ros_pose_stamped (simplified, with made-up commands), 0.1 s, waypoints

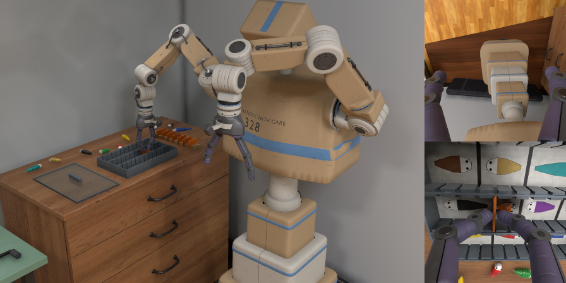R 61 -625 44, 4 0 -100, 100 1 4, 5, tips 0 -12 145, 0 10 146. L 401 81 294, 0 0 -100, 0 -100 0, 126, tips 0 75 146, 0 -74 147. Base. Camera 1336 832 856, -70 -60 -38, -65 76 0
right_pose: {position: {x: 0.0610, y: -0.6250, z: 0.0439}, orientation: {x: 0.703, y: 0.711, z: 0.014, w: 0.016}}
right_gripper: {position: 0.0054}
right_thumb: {thumb_x: 0.0000, thumb_y: -0.0118, thumb_z: 0.1453}
right_index: {index_x: 0.0000, index_y: 0.0102, index_z: 0.1460}
left_pose: {position: {x: 0.4012, y: 0.0811, z: 0.2942}, orientation: {x: -1.000, y: 0.000, z: 0.001, w: 0.001}}
left_gripper: {position: 0.1261}
left_thumb: {thumb_x: 0.0000, thumb_y: 0.0746, thumb_z: 0.1460}
left_index: {index_x: 0.0000, index_y: -0.0740, index_z: 0.1466}
base: {forward: 0.0000, left: 0.0000, turn_left: 0.000}

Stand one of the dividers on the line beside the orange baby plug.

right_pose: {position: {x: 0.0607, y: -0.6251, z: 0.0583}, orientation: {x: 0.702, y: 0.712, z: 0.014, w: 0.017}}
right_gripper: {position: 0.0142}
right_thumb: {thumb_x: 0.0000, thumb_y: -0.0151, thumb_z: 0.1455}
right_index: {index_x: 0.0000, index_y: 0.0149, index_z: 0.1461}
left_pose: {position: {x: 0.4005, y: 0.0807, z: 0.2945}, orientation: {x: -1.000, y: 0.000, z: 0.001, w: 0.000}}
